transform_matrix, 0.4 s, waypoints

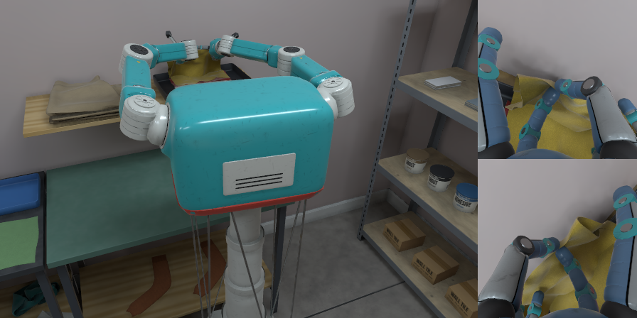R 784 -54 1283, 92 13 -36, -38 21 -90, 0, tips 0 -6 121, 76 0 122, 0 7 119, -75 0 122. L 759 104 1285, 92 12 -37, 38 -21 90, 0, tips 0 5 120, 75 0 122, 0 -5 120, -75 0 122. Base. Camera -930 257 1858, 81 -20 -55, -24 -97 0
right matrix: 0.035 -0.384 0.923 0.784 -0.969 0.211 0.125 -0.054 -0.243 -0.899 -0.364 1.283; gripper: 0.000; thumb: 0.000 -0.006 0.121; index: 0.076 0.000 0.122; middle: 0.000 0.007 0.119; ring: -0.075 0.000 0.122
left matrix: -0.031 0.383 0.923 0.759 0.971 -0.209 0.119 0.104 0.239 0.900 -0.365 1.285; gripper: 0.000; thumb: 0.000 0.005 0.120; index: 0.075 0.000 0.122; middle: 0.000 -0.005 0.120; ring: -0.075 0.000 0.122
base: 0.000 0.000 0.000

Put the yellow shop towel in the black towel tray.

right matrix: -0.049 -0.642 0.765 0.725 -0.985 0.157 0.069 -0.062 -0.165 -0.750 -0.640 1.241; thumb: 0.000 0.006 0.113; middle: 0.000 -0.009 0.109
left matrix: 0.049 0.639 0.768 0.701 0.986 -0.153 0.064 0.095 0.158 0.754 -0.637 1.244; thumb: 0.000 -0.005 0.114; index: 0.076 0.000 0.122; middle: 0.000 0.010 0.109; ring: -0.076 0.000 0.121
